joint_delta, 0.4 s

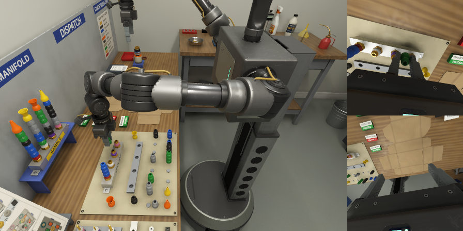R joints 141 20 -136 80 -78 50 136, 557 -287 395, 0 0 -100, 0 -100 0, 110. L joints 100 11 -118 69 -69 19 -34, 627 162 96, 0 0 -100, -5 -100 0, 24. Torso joints 753. Base. Camera 379 734 726, -4 -76 -65, -100 4 2

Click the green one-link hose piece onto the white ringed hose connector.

R500501499500500500499500 L510609495587504469471492
